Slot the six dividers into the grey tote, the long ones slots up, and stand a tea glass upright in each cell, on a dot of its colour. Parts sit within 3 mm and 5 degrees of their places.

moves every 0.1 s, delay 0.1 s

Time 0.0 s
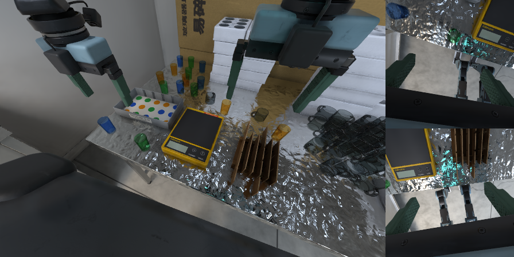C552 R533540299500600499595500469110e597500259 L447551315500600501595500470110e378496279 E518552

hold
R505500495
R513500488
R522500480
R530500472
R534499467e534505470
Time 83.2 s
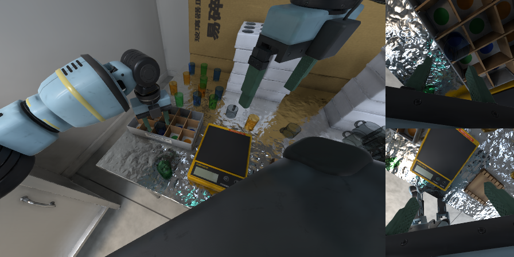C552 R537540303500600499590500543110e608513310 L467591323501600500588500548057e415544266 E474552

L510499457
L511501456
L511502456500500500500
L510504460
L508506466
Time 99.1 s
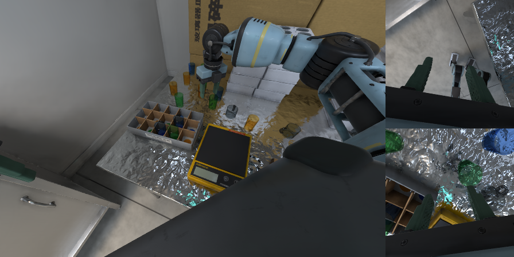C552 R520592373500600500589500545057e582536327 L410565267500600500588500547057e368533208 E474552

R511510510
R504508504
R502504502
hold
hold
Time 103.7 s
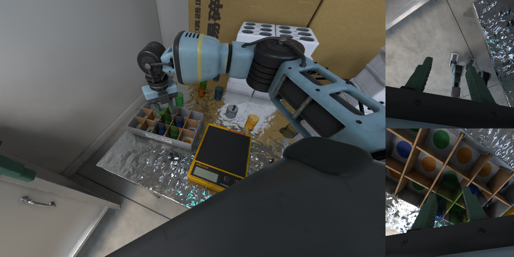C552 R472598347500600500589500545043e546537327 L410565267500600500588500547057e368533208 E474552

R500509500
R500505500
hold
hold
R500500500
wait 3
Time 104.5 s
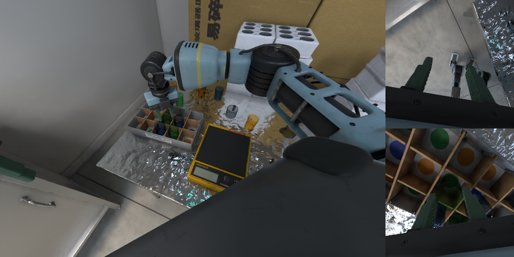C552 R472603347500600500589500545043e546540327 L410565267500600500588500547057e368533208 E474552

R500500500500500500514
hold
hold
hold
R500496500
R500486500
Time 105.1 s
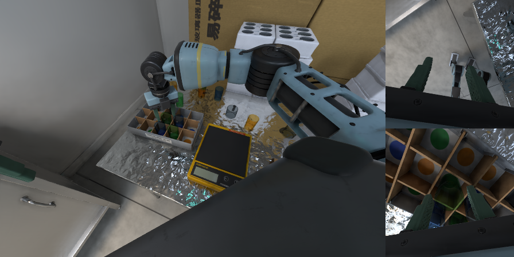C552 R472603347500600500589500545057e546540327 L410565267500600500588500547057e368533208 E474552

R507477505500501500500
R521476516500503500500
R533480526500504500500
R541487531500504500500
R543493533500504500500
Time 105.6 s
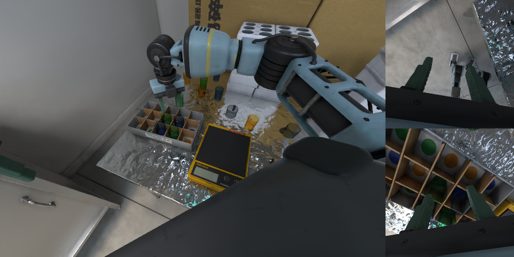C552 R482592355500600500591500541057e557535329 L410565267500600500588500547057e368533208 E474552

R544497533500505500500
R543499533500505499500
R544500534500504499500
R543501534500504500500
R543501534500505500500e518498497
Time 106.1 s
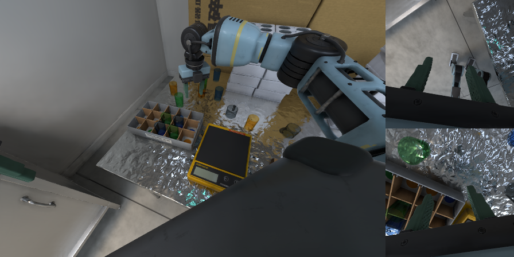C552 R507591373500600500594500533057e571536329 L410565267500600500588500547057e368533208 E474552

R544501534500505500500
R543502534501504500500
R541506531501504499500
R535508527501504499500
R526510520500503500500
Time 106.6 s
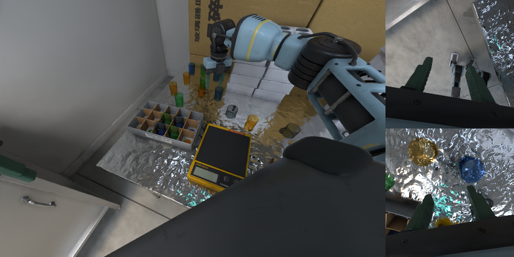C552 R530593391500600500597500525057e575537328 L410566267500600500588500547057e368533208 E474552

R514510512500502500500
R506508506
hold
R500501500
hold
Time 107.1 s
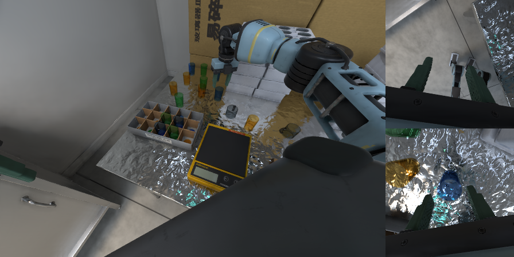C552 R536597396500600500597500523057e574539328 L410566267500600500588500547057e368533208 E474552

hold
R500511500
R501520500
R501519500
R500511500
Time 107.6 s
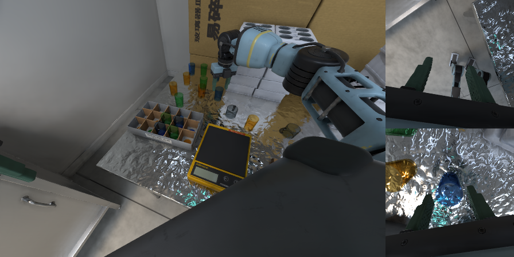C552 R536602395500600500597500522057e574541328 L410566267500600500588500547057e368533208 E474552

R499506500
hold
hold
R500500500500500500476
hold
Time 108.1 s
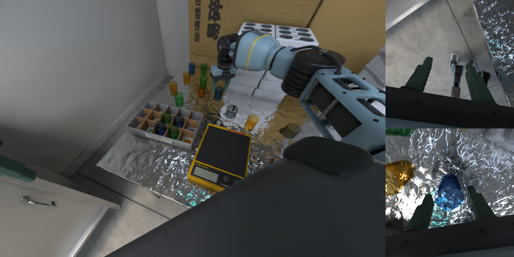C552 R536605396500600500597500522055e573543328 L410566267500600500588500547057e368533208 E474552

hold
hold
R500498500
R500488500
R500476499
R499463497500499500500
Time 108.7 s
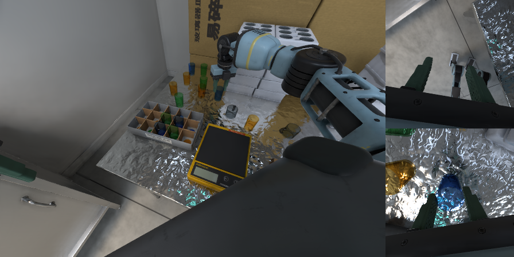C552 R536601395500600500597500522044e574540328 L410566267500600500588500547057e368533208 E474552

R496455493500498500500
R488458480500496500500
R480468467500495500500
R475478459500495500500e517487496
R473488456499495500500e512491496
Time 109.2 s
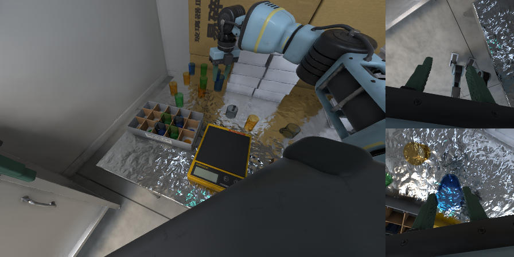C552 R529581385500600501596500529044e581531327 L410566267500600500588500547057e368533208 E474552

R472494454499495500500e507496498
R471497454499495500500e504497498
R471500453499495500500e499498500
R471502453499495501500e496499501
R471503454499495501500e492500502
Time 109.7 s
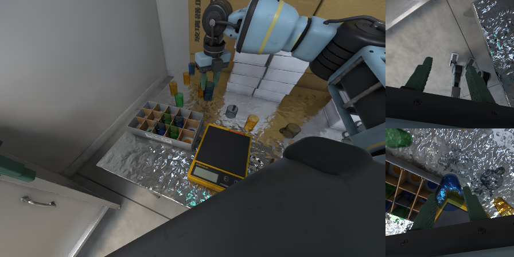C552 R514578360500600501593500538044e583529326 L410565267500600500588500547057e368533208 E474552

R471504455499495500500e487500503
R475506460499496500500e486500503
R481507468499497500500e489500502
R488508480
R494507490500499501500
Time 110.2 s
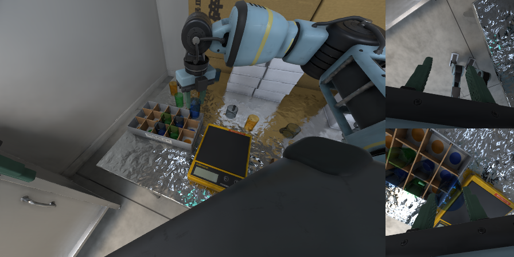C552 R501581339500600500590500545044e577529327 L410565267500600499588500547057e368533208 E474552

R497504496
hold
R500500500
hold
R500502500
R499511501499500499500
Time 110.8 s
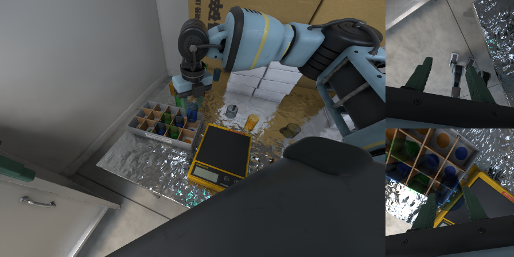C552 R500582338499600500589501545044e577529327 L410565267500600500588500547057e368533208 E474552

R499521502
R499531502
R500535501
R500532500
R500525499
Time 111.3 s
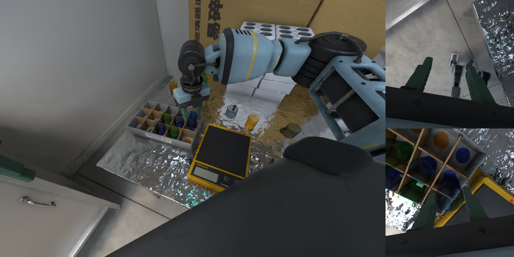C552 R499597338500600499589500545044e575537328 L410565267500600500588500547057e368533208 E474552

R500517499
R500510500e499501500
hold
hold
hold
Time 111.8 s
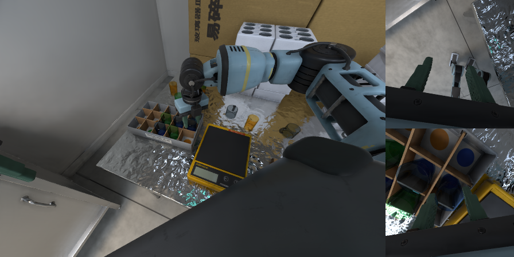C552 R499603338500600500589500545044e575539328 L410566267500600500588500547057e368533208 E474552

hold
R500502500500500500513
hold
hold
hold
R500493500
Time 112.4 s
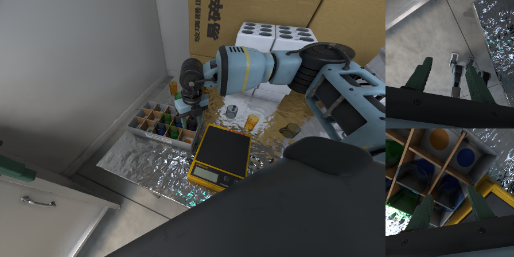C552 R499604338500600500589500545057e575539328 L410566267500600500588500547057e368533208 E474552

R501482500
R511475501
R528476502
R543481503
R550488504
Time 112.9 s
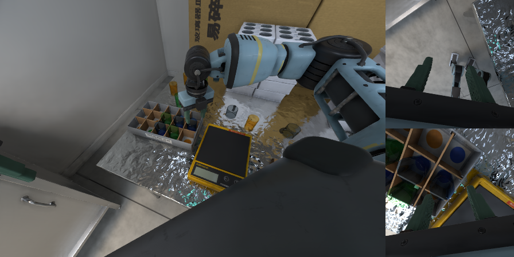C552 R508594339500600500589500545057e586535326 L410566267501600500588500547057e368533208 E474552

R552494504
R552497504e546499479
R553499504e544501476
R553500504e542502474
R553503504
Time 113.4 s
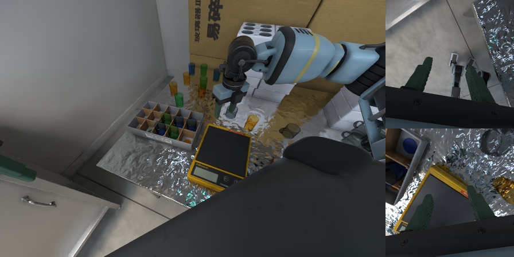C552 R537591341500600500589501545057e612536313 L410566267501600500588500547057e368533208 E474552

R553504504
R549506504
R540509503501500499500
R528510503
R515510502
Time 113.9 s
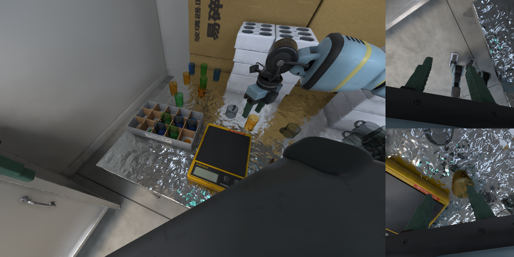C552 R563594343500600500589500545057e627539299 L410565267500600500588500547057e368533208 E474552

R506508501
hold
hold
hold
R500509501
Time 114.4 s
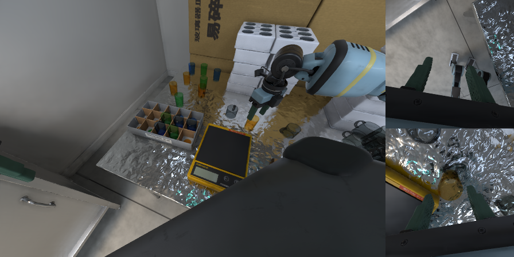C552 R565597343500600500589500545057e628539298 L410565267500600500588500547057e368533208 E474552

R500518502
R500517501
R500511500
R500506500
hold
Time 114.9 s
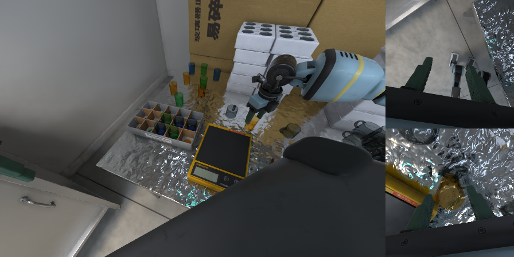C552 R565604343500600500589500545057e627540298 L410565267500600500588500547057e368533208 E474552

hold
R500500500500500500477
hold
hold
hold
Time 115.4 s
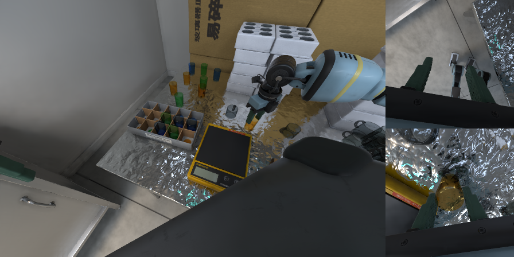C552 R565604343500600500589500545043e627540299 L410565267500600500588500547057e368533208 E474552

R500498500
R500489500
R500477500
R498465500
R494457501
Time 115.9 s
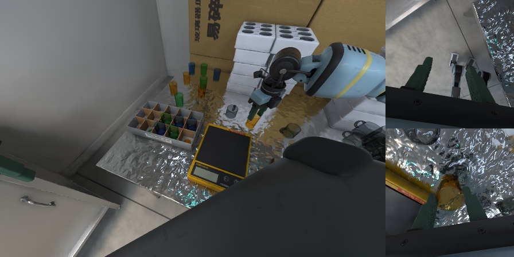C552 R565594343500600500589500545043e628539298 L410565267500600500588500547057e368533208 E474552

R480460504e486487515 Le499500500
R466468506e476486524
R456478507e469487529
R452487508e464488530
R450493509
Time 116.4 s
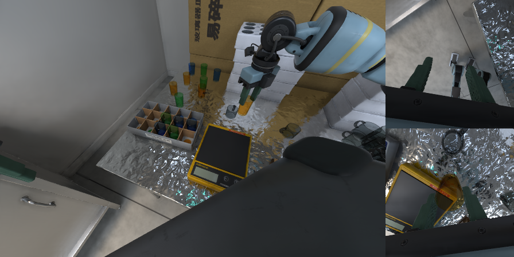C552 R549579346500600500589500545043e618534308 L410565267500600499588500547057e368533208 E474552

R449496509500500501500
R449499508
R450500508
R449500509
R449501509e454494514
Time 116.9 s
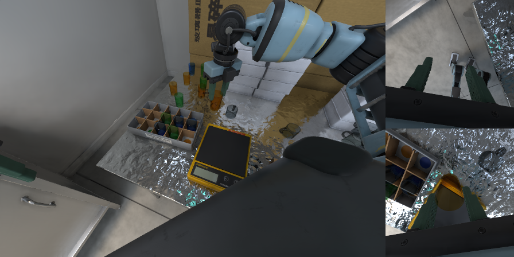C552 R518578352500600500589500545043e589530324 L410566267500600500588500547057e368533208 E474552

R449502509
R451503509501500501500
R457505507
R466507506
R479508504
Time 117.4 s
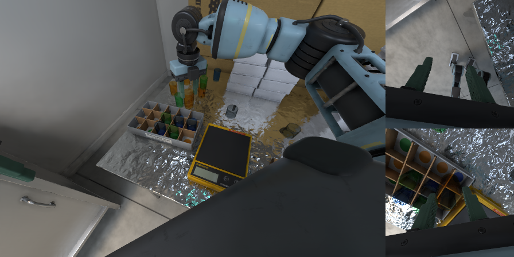C552 R493580356500600500589500545043e565529328 L410565267500600500588500547057e368533208 E474552

R490507502
R496505501
hold
R500500500
hold
R500501500
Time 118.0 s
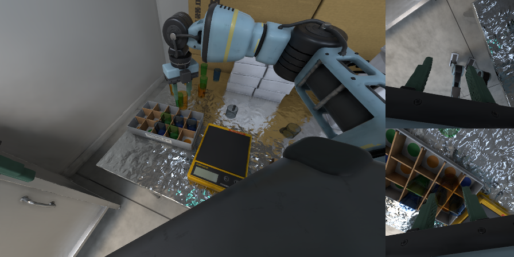C552 R490583356499600501589500545043e562530328 L410565267500600500588500547057e368533208 E474552

R500509499
R500519499499500499500
R500529500
R500535500
R500532500
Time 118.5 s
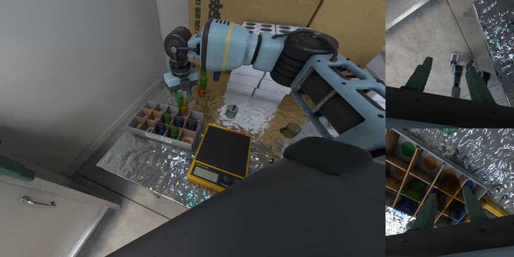C552 R490592356500600500589500545043e562534329 L410565267500600500588500547057e368533208 E474552

R500525500
R500516500
R500510500
hold
R500501500
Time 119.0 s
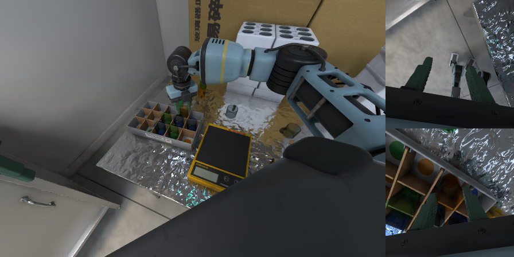C552 R490603356500600500589500545043e562540329 L410565267500600500588500547057e368533208 E474552

hold
hold
R500501500
R500502500500500500514
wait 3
R500498500
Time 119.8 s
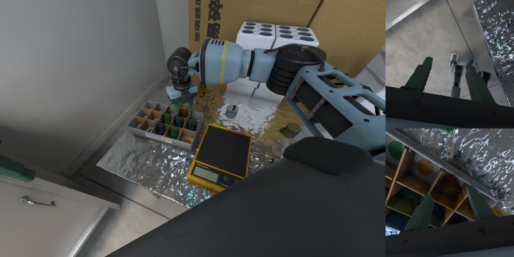C552 R490603356500600500589500545057e562541329 L410565267500600500588500547057e368533208 E474552

R500489500e503491499
R503478499500501500500
R517474493500507500500
R533477487500514500500
R544485483500517500500
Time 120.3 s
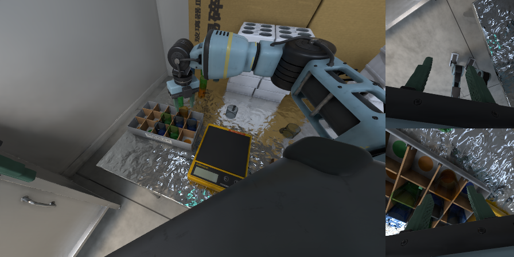C552 R493596355500600500591500541057e566536329 L410566267501600500588500547057e368533208 E474552

R548492481499517500500
R550496480499517500500
R549498480499517500500
R550499480499517500500e550499480
R550500480499517500500e550500476
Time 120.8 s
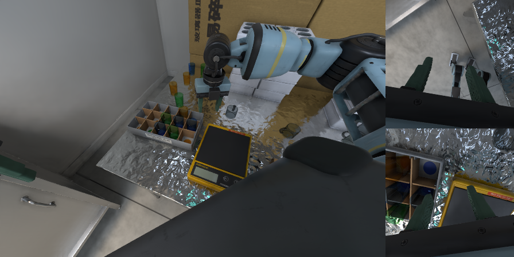C552 R522591344500600500600500506057e599534321 L410566267501600500588500547057e368533208 E474552

R550501480499518500500e547503473
R551501480499518500500
R550500480500517500500
R549501480500517499500
R550501481499517499500
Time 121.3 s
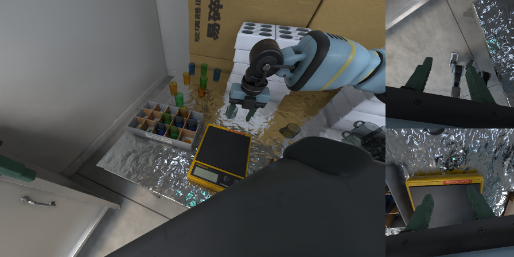C552 R549591333499600501596501473057e624537303 L410566267500600500588500547057e368533208 E474552

R550500481499517500500
R549500480499517500500
R549500480500517500500
R550500481500517500500e524512445
R549501481499517499500e518515445 Le499498500
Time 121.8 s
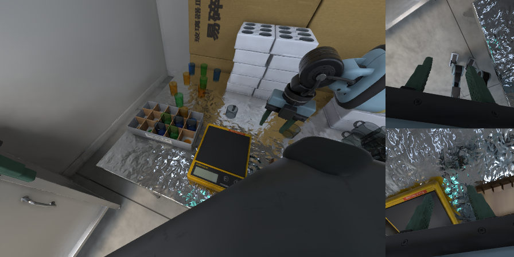C552 R577591322499600501582501443057e641542274 L410565267501600500588500547057e368534208 E474552

R549501481499517499500e515513445
R549501482500517500500
R550503481500517500500
R548505482500516499500
R542508484500515499500e498508459
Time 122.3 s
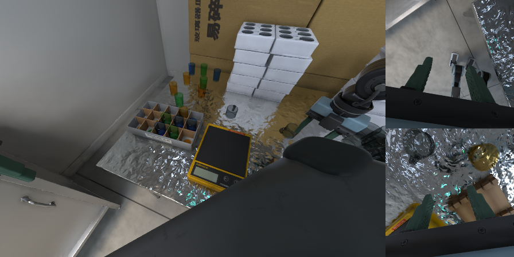C552 R602592312499600500562501422057e646547249 L410565267501600500588500547057e368533208 E474552

R532509488500512500500
R520510493500508500500
R510509496499505500500
R504505499
R501502500
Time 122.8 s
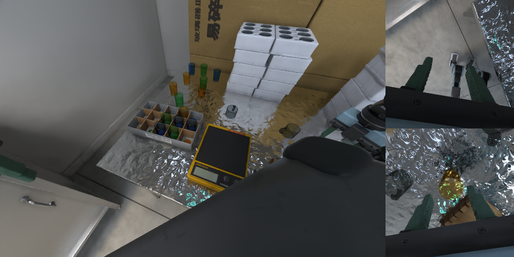C552 R617597306499600500545500411057e645549234 L410566267500600500588500547057e368533208 E474552

hold
hold
R500509500
R500517500501500499500
R500516500
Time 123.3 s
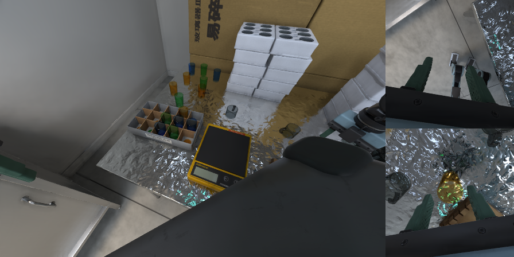C552 R617601306500600500545500411057e645549234 L410566267500600500588500547057e368533208 E474552

R500511500500500500500e500504498
R500506500
hold
hold
R500500500500500500476
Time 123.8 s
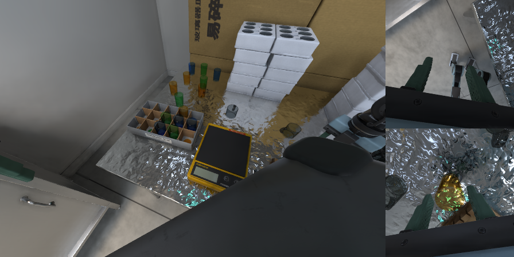C552 R617603305500600500545500411057e645549234 L410565267500600500588500547057e368532208 E474552

hold
hold
hold
R500498500
R500489500
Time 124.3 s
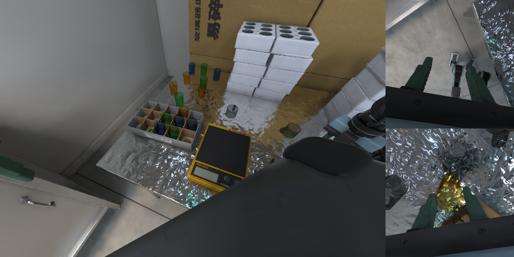C552 R617603305500600500545500411044e645549234 L410565267500600500588500547057e368532208 E474552

R500477500
R498465499
R493457500e502484508 Le500500501
R479461502e503474516
R464469505e503479528
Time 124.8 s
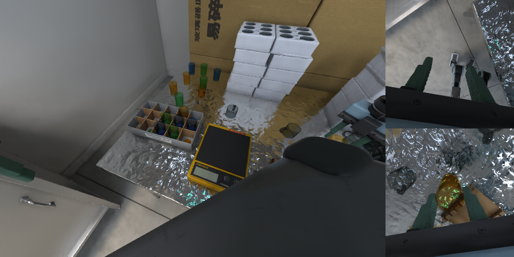C552 R613585306500600500545500411044e646542237 L410565267500600500588500547057e368533208 E474552

R455479507
R451487507
R449493507
R449497507500500501500
R449499507
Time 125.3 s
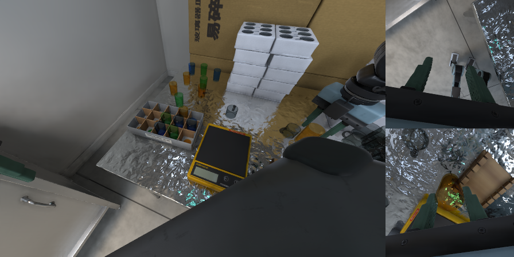C552 R586578310501600500545500411044e645538262 L410565267500600499588500547057e368533208 E474552

R448500507
R448500507
R449500507
R449500508500500501500
R449499508e462498551 Le499500500
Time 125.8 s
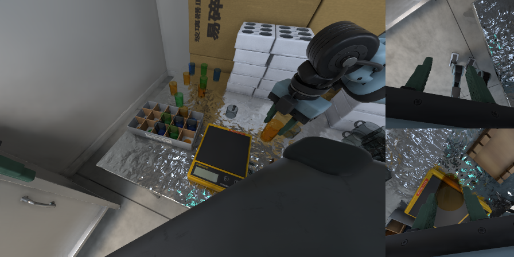C552 R560578314500600501545500411044e634538289 L410565267500600500588500547057e368533208 E474552

R450499507e460494546
R449500507500500501500
R449500507
R449499508
R449500508
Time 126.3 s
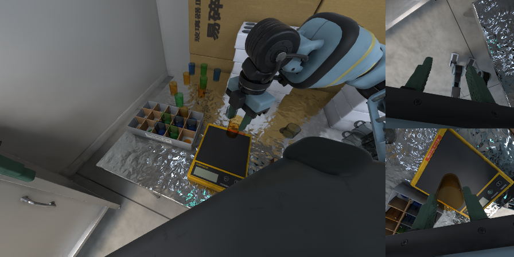C552 R532578318500600500545500411044e610537314 L410565267500600500588500547057e368533208 E474552

R449501508
R449502508e450498519
R450503507e452498515
R457504506e459499510 Le501499499
R465506506e469502506
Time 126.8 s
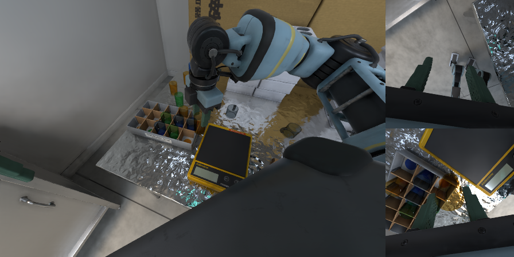C552 R502579323500600500545500411044e578536328 L410565267500600499588500547057e368533208 E474552

R478507504e480502503
R489508502
R496504501
hold
hold
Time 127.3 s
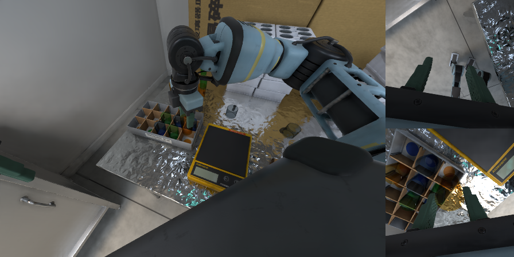C552 R495582324499600501545501411044e571537329 L410565267500600500588500547057e368533208 E474552

hold
R499510501
R497521503
R498531502
R499535501
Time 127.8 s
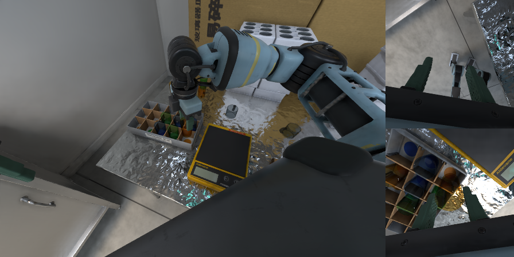C552 R494590325500600501545501411044e571542329 L410565267500600500588500547057e368533208 E474552

R500532500
R500525500
R500517499
R500509500
R500504500
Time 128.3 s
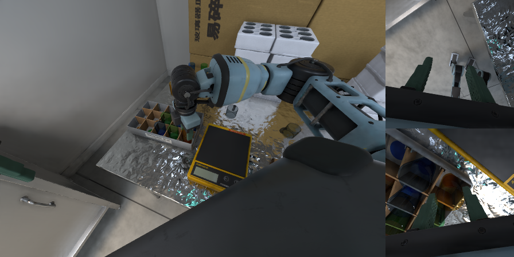C552 R494603324500600501545501411044e571548328 L410565267500600500588500547057e368533208 E474552

hold
hold
R500501500500500500514
hold
hold
hold
